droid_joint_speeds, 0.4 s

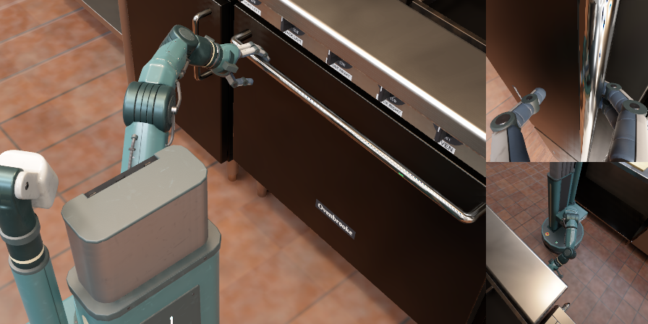R joints 58 -7 31 75 122 -52 -103, 329 -590 671, -21 -80 -57, -5 -57 82, 54, tips 0 -33 122, 10 36 123, -10 35 123. Torso joints 224. Camera -682 328 1807, 51 -45 -73, -64 -77 2

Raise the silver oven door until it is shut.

[0.04, 0.08, 0.29, -0.53, 0.18, -0.03, -0.35, 0.52, 0.000, 0.000, 0.000, 0.000, 0.000, 0.000, 0.000, 0.000, 0.000, 0.000]
